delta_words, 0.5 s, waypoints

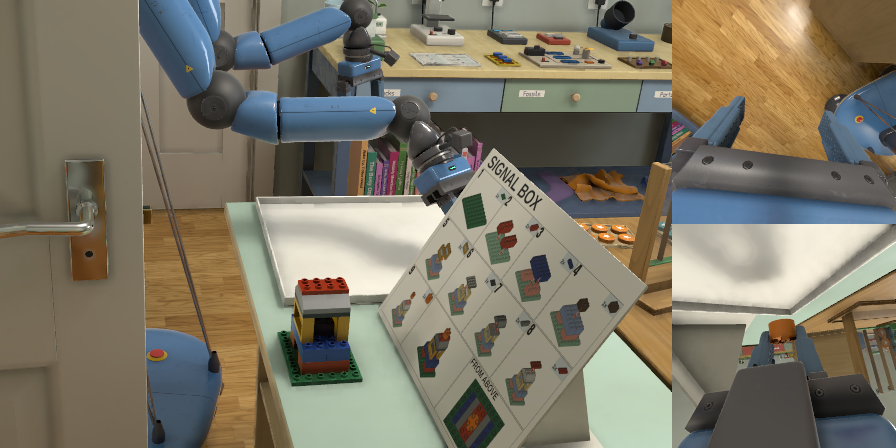R 270 587 1322, 53 67 -51, 70 0 72, 31. L 101 592 1967, 14 99 0, -70 10 -71, 94. Base. Camera 673, 3 41 91, 100 -7 0

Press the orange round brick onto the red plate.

R left 140 up 70 near 93 cw 28 close 30 L right 0 B500500500
